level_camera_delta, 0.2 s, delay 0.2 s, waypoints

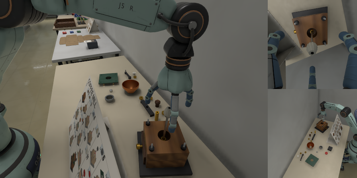R 109 302 316, 1 100 -2, 80 -2 -60, 135, tips 0 -78 147, 65 38 147, -63 37 147. Base. Camera 1303, 0 57 82, 100 1 0

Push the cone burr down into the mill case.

R500486499502545500456t500519500i477487500m521488500 B500500500
